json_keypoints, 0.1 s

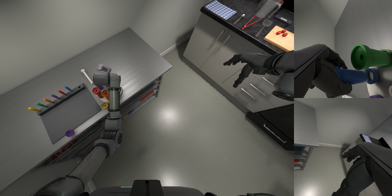R 486 -386 1226, 0 0 -100, 100 0 0, 96, tips 15 -12 123, 26 105 124, 5 106 125, -16 106 122, -40 102 103. L 628 310 997, 16 57 -80, -96 27 -1, 28, tips 15 -23 124, 22 -68 125, 5 -66 126, -12 -42 56, -28 -40 51. Base. Head 0 69. Camera 216 0 1614, 36 0 -93, 0 -100 0
{"right": {"points": [485.8, -386.1, 1345.8, 427.8, -386.1, 1225.8, 543.8, -386.1, 1225.9], "thumb": [15.0, -12.1, 123.1], "index": [25.9, 105.4, 124.4], "middle": [5.0, 106.3, 125.3], "ring": [-16.1, 106.2, 121.7], "little": [-39.7, 102.0, 103.2]}, "left": {"points": [608.4, 241.6, 1093.7, 604.8, 316.9, 997.3, 651.3, 304.0, 997.5], "thumb": [15.0, -23.3, 124.5], "index": [22.3, -67.5, 125.2], "middle": [5.0, -65.7, 125.6], "ring": [-11.7, -42.1, 55.9], "little": [-27.6, -39.6, 51.2]}, "base": [0.0, 0.0, 0.000], "head": [0.003, 1.201]}

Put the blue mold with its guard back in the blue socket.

{"left": {"points": [609.1, 246.6, 1090.8, 611.8, 316.5, 991.9, 644.0, 307.6, 992.2], "thumb": [17.1, -43.4, 119.5], "index": [21.3, -57.7, 122.5], "middle": [5.0, -55.8, 121.9], "ring": [-11.6, -42.1, 55.9], "little": [-27.3, -39.3, 51.6]}}
